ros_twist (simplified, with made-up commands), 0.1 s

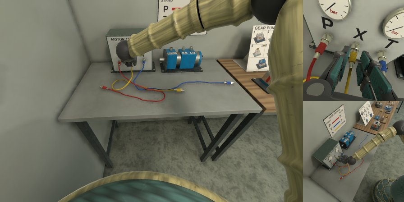R 782 350 970, 75 29 -59, 36 -93 0, 26. Camera 129 24 1322, 69 20 -70, 29 -96 0

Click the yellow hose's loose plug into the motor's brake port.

twist: {linear: {x: -0.056, y: -0.056, z: 0.084}, angular: {x: -0.01, y: 0.03, z: -0.13}}
gripper: {position: 0.026}
